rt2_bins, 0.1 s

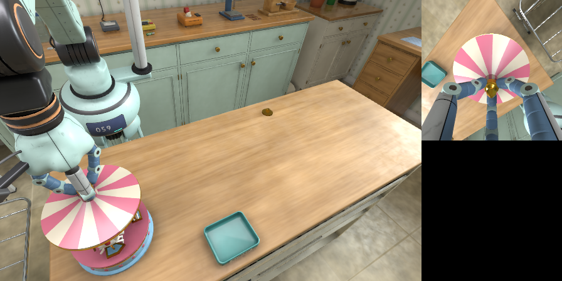R 558 -35 210, 0 -1 -100, -95 -30 0, 19, tips 0 -18 146, 15 9 146, -15 9 146. Base. Camera 842 59 548, -62 33 -71, 45 89 3

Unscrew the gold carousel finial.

0 128 128 128 128 128 155 247 128 128 128 128 128 128 128 128 128 128 128 128
